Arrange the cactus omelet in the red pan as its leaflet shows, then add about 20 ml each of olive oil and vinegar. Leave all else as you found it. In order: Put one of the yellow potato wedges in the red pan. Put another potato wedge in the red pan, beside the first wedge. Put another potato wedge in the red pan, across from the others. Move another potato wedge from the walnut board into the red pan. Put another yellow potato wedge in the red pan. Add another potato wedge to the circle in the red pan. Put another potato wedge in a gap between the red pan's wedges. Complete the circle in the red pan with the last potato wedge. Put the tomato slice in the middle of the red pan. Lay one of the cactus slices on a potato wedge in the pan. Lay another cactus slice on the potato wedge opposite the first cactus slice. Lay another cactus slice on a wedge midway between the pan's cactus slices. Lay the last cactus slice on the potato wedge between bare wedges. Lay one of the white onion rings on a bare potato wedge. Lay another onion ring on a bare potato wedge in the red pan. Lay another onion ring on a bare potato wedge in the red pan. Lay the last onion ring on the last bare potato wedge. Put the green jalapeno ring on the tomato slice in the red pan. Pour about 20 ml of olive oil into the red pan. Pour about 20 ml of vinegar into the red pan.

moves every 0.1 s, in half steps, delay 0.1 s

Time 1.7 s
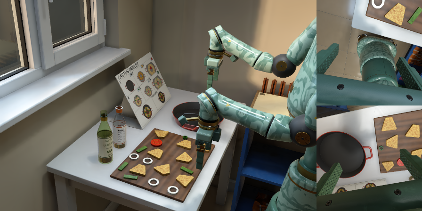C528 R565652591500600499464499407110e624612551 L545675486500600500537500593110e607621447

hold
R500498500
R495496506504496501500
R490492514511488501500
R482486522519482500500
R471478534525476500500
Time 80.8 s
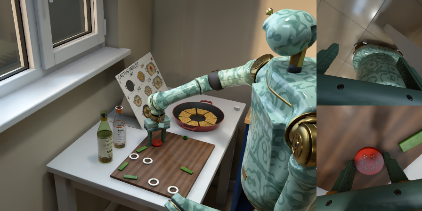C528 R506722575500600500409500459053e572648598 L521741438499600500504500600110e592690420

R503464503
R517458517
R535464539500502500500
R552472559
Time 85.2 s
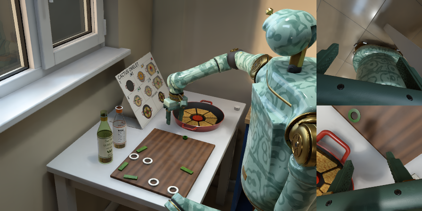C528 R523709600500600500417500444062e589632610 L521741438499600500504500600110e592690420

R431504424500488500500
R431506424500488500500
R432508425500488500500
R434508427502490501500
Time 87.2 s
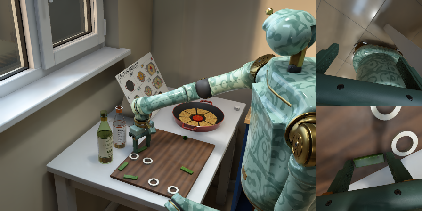C528 R489722562500600500430500429062e557653583 L521741438499600500504500600110e592690420

hold
R500498500500502500495
hold
hold
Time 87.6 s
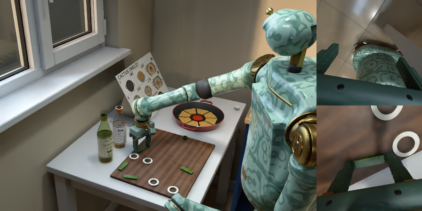C528 R489722562500600500429500429057e557653583 L521741438499600500504500600110e592690420

hold
R500498500500500500496
hold
hold
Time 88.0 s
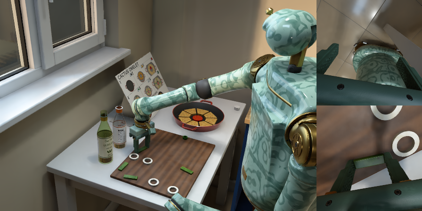C528 R489722562500600500429500429054e557653583 L521741438499600500504500600110e592690420

hold
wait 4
R501482498
R504464501502498501500
R520458517500496503500
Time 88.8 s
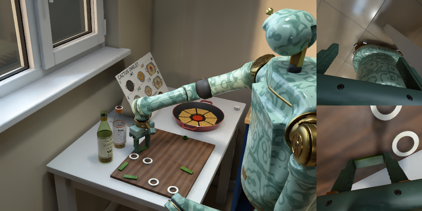C528 R489720562500600500430500429054e558651585 L521741438499600500504500600110e592690420

R540462537500494500500
R559468557498492499500
R573474568498488499500
R581480575498486499500
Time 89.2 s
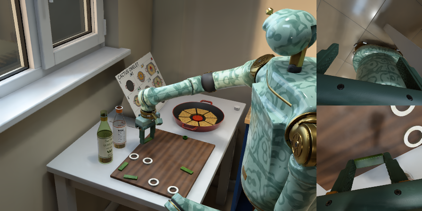C528 R499712571499600500434499425054e570646598 L521741438500600500504500600110e592690420

R581484575500488497500
R581488578501488498500
R579490577498488499500
R581492575498488499500
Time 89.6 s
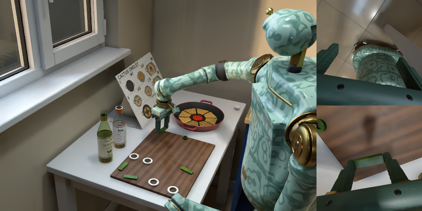C528 R516709588499600500441500419054e586635609 L521741438499600500504500600110e592690420

R581494578501486498500
R581498575501486498500
R581502575498488499500
R579506577498488499500
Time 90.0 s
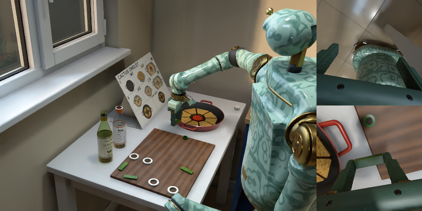C528 R534708605499600500449500414054e600619614 L521741438499600500504500600110e592690420

R576510574500488500500
R570516566500490500500
R562522559501490498500
R544530541501492498500
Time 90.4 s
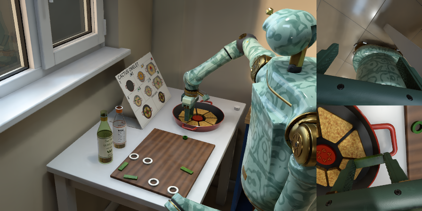C528 R549712620499600500457500410054e605608614 L521741438499600500504500600110e592690420

R524530524500494500500
R511518509
R503506503
hold
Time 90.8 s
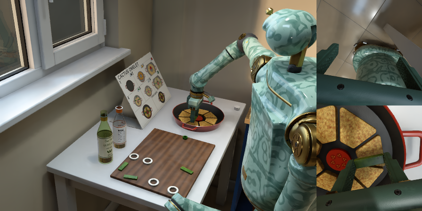C528 R554717625499600500460500408054e605610614 L521741438499600500504500600110e592690420

hold
R500512497
R500524494500500497500
R501522496
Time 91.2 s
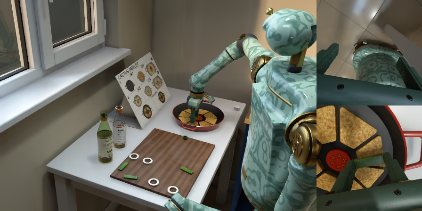C528 R554719624500600500460500408054e604612614 L521741438499600500504500600110e592690420

R500514500500500500510
hold
hold
hold
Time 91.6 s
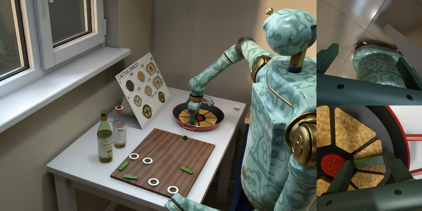C528 R554722624500600500460500408064e603614614 L521741438499600500504500600110e592690420

R500496500
R500482500
R500464497
R489450485
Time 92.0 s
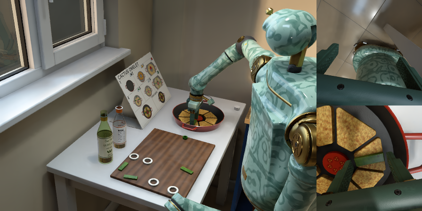C528 R554716624500600500460500408064e604611614 L521741438499600500504500600110e592690420

R474446469500500500506
R455454448
R438464431500502500500
R432478423
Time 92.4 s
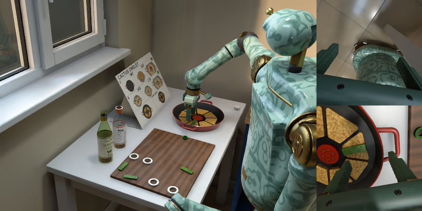C528 R543707611500600500459500409070e604610614 L521741438499600500504500600110e592690420

R428486419500502500500
R426492417500502500500
R426494417500502500500
R428498419500502500500e439574479
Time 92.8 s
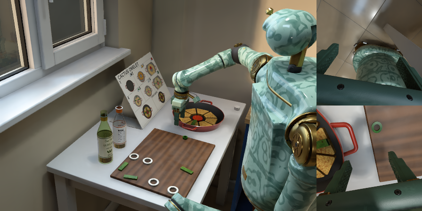C528 R529705596500600500458500409070e595626612 L521741438499600500504500600110e592690420

R428502419500502500500
R428504419500502500500
R429504417500502500500
R430506419
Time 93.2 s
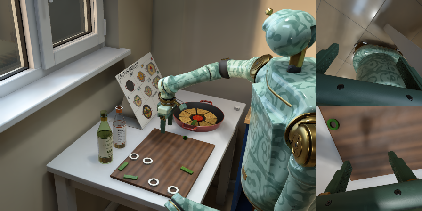C528 R511706575501600500457501410070e579640605 L521741438499600500504500600110e592690420

R428508419500502503500
R429510420
R429510417499502502500
R429512420500502500500
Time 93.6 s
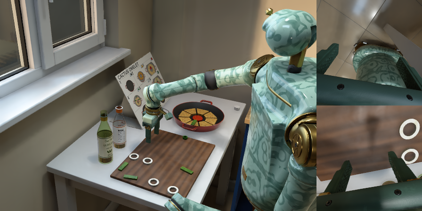C528 R497708560501600500456500410070e562648591 L521741438499600500504500600110e592690420

R429512420500502500500
R428514419500502503500
R431516421500502503500
R435520425
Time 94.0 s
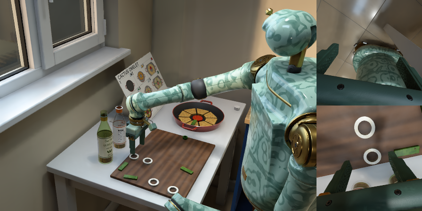C528 R481711542501600500454501411070e546651572 L521741438499600500504500600110e592690420

R443520437500502503500
R457518452
R472516468
R486510485
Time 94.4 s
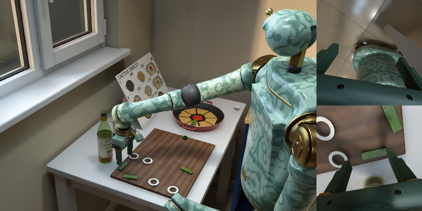C528 R471715530501600501454501411070e538650556 L521741438499600500504500600110e592690420

hold
hold
hold
hold
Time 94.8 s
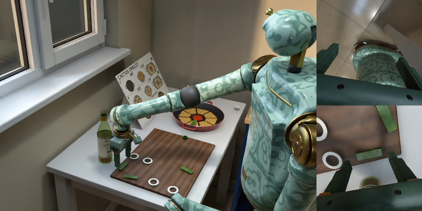C528 R471715530500600500454500411070e538650555 L521741438499600500504500600110e592690420

hold
R501520498500502500500
R501536498
R503534500497502500500
R502520501
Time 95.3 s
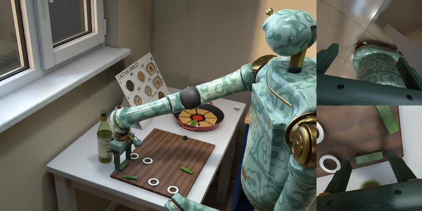C528 R471721530501600500453500412070e538651553 L521741438499600500504500600110e592690420

R502510501500500500500
R501502498
hold
R500498500500500500488
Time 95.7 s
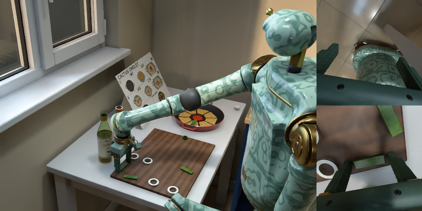C528 R471723530500600500452500412070e538652552 L521741438499600500504500600110e592690420

hold
hold
hold
R501498498502500501496
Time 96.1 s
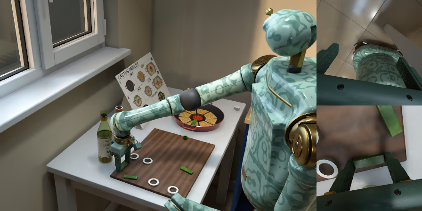C528 R471723530501600499452500412058e538651552 L521741438499600500504500600110e592690420

hold
R502500501500500500500
hold
hold
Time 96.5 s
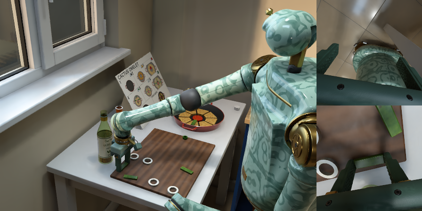C528 R471723530500600500452500412054e538652552 L521741438499600500504500600110e592690420

hold
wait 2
R501480498
R504462501
R517460523
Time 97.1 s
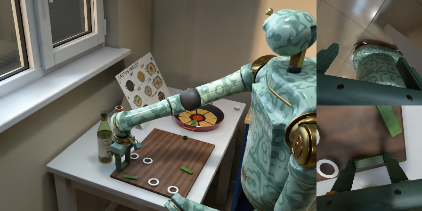C528 R471718530500600500452500412054e539651555 L521741438499600500504500600110e592690420

R534468546
R552478566500498500500
R562484578
R566488583
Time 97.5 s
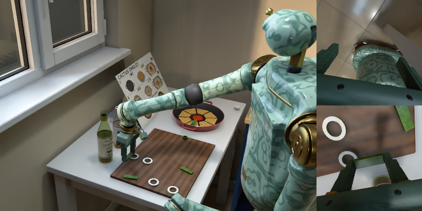C528 R480713541499600500453500412054e548653573 L521741438500600500504500600110e592690420

R566490583
R567494585500498497500
R569494586
R567494587498498499500
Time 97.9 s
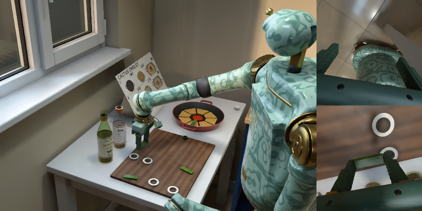C528 R494711559499600500454500411054e562650590 L521741438499600500504500600110e592690420

R567496585
R567496585501498498500
R566496586
R566496586
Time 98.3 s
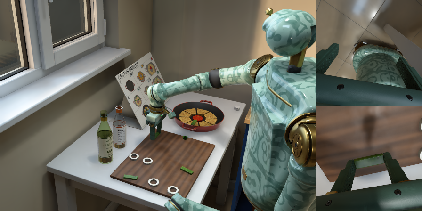C528 R508711578499600500455500411054e578643603 L521741438499600500504500600110e592690420

R567496585498498499500
R566498583
R564498585
R566500583501498498500
